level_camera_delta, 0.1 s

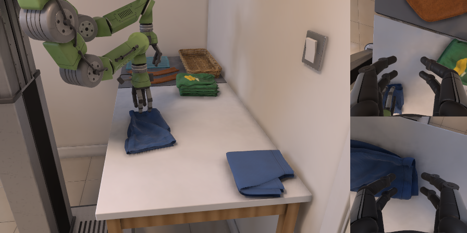R -141 510 1100, 2 100 -5, -36 5 93, 54, tips 18 -35 147, 18 35 147, -18 34 147, -18 -35 147. L -132 401 1346, 0 100 0, 94 0 34, 50, tips 19 33 147, 18 -33 147, -18 -33 147, -18 33 147. Base. Camera 1336, -1 45 89, 100 1 0

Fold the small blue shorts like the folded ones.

R500512500499499499501t500500500i500501500m500500500r500499500 L500500500500500500500t500500500i500500500m500500500r500500500
